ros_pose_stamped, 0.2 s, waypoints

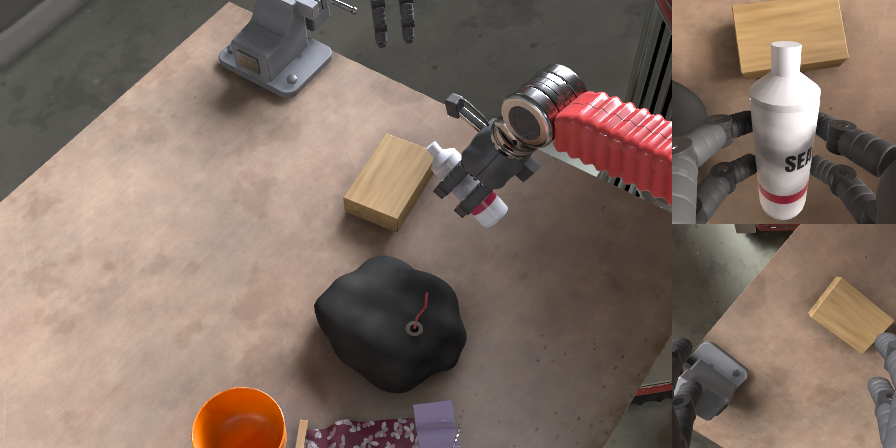R 544 9 256, 0 0 -100, 0 100 0, 126, tips 18 -74 147, 18 74 147, -18 74 147, -18 -74 147. L 478 246 124, 27 -31 -91, -73 -68 2, 34, tips 18 25 146, 18 -25 146, -18 -26 146, -18 26 146. Camera 679 976 1095, -1 -58 -81, -99 14 -8
right_pose: {position: {x: 0.5440, y: 0.0087, z: 0.2560}, orientation: {x: 0.000, y: -1.000, z: 0.000, w: 0.001}}
right_gripper: {position: 0.1261}
right_thumb: {thumb_x: 0.0184, thumb_y: -0.0738, thumb_z: 0.1467}
right_index: {index_x: 0.0184, index_y: 0.0736, index_z: 0.1467}
right_middle: {middle_x: -0.0184, middle_y: 0.0736, middle_z: 0.1467}
right_ring: {ring_x: -0.0184, ring_y: -0.0736, ring_z: 0.1467}
left_pose: {position: {x: 0.4781, y: 0.2461, z: 0.1243}, orientation: {x: 0.897, y: -0.389, z: 0.190, w: 0.091}}
left_gripper: {position: 0.0342}
left_thumb: {thumb_x: 0.0185, thumb_y: 0.0249, thumb_z: 0.1460}
left_index: {index_x: 0.0184, index_y: -0.0253, index_z: 0.1462}
left_middle: {middle_x: -0.0184, middle_y: -0.0262, middle_z: 0.1462}
left_ring: {ring_x: -0.0184, ring_y: 0.0262, ring_z: 0.1459}

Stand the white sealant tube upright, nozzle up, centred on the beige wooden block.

right_pose: {position: {x: 0.5437, y: 0.0086, z: 0.2552}, orientation: {x: 0.000, y: -1.000, z: 0.000, w: 0.000}}
left_pose: {position: {x: 0.4982, y: 0.2217, z: 0.1318}, orientation: {x: 0.877, y: -0.385, z: 0.261, w: 0.123}}
left_gripper: {position: 0.0194}
left_thumb: {thumb_x: 0.0184, thumb_y: 0.0090, thumb_z: 0.1405}
left_index: {index_x: 0.0184, index_y: -0.0023, index_z: 0.1378}
left_middle: {middle_x: -0.0184, middle_y: -0.0031, middle_z: 0.1378}
left_ring: {ring_x: -0.0184, ring_y: 0.0032, ring_z: 0.1375}
